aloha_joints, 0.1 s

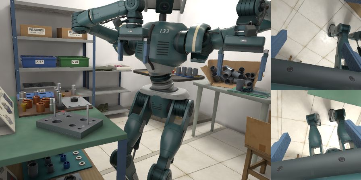R joints 101 8 -77 100 -77 102 -85, 350 41 297, 0 0 -100, 0 -100 0, 110. L joints 29 115 -21 122 114 -88 21, 293 425 279, 0 0 -100, 0 -100 0, 110. Torso joints 380. Base. Camera 1037 505 361, -82 -53 -22, -55 83 5
[0.513, 2.002, -0.364, 2.126, 1.986, -1.529, 0.361, 1.00, 1.758, 0.138, -1.343, 1.742, -1.340, 1.783, -1.491, 1.00, 0.380, 0.000, 0.000, 0.000]

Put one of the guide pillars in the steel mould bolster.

[0.512, 2.003, -0.360, 2.127, 1.987, -1.530, 0.363, 1.00, 1.784, 0.180, -1.363, 1.767, -1.313, 1.763, -1.463, 1.00, 0.380, 0.000, 0.000, 0.000]
